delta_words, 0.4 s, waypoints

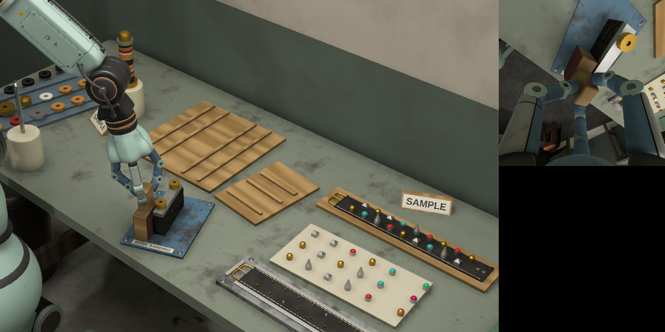R -190 1023 1333, 21 97 -8, 92 -23 -32, 25, tips 0 -13 143, 23 9 146, -23 9 146. Base. Camera 1133, 1 58 81, 100 -2 0

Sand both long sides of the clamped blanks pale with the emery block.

R right 28 up 1 away 81 tipnear 1 close 15t500506498i466492481m534490480 B500500500
